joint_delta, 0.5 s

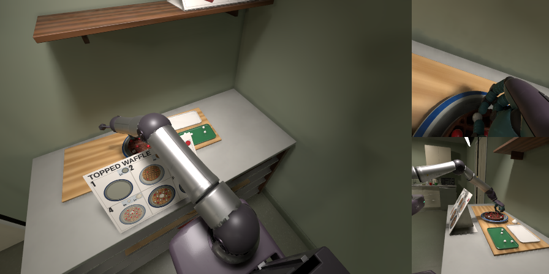R joints -14 75 11 45 -54 42 75, 781 162 51, -1 0 -100, 90 -43 0, 3, tips 18 33 107, 19 58 108, 7 44 66, -10 42 59, -21 41 54. Torso joints 745. Base. Camera 12 117 806, 56 -32 -76, -49 -87 0

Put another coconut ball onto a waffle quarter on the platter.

R497513495492499492507497t500504499i500497499m500500500r500500500l501500500 B500500500
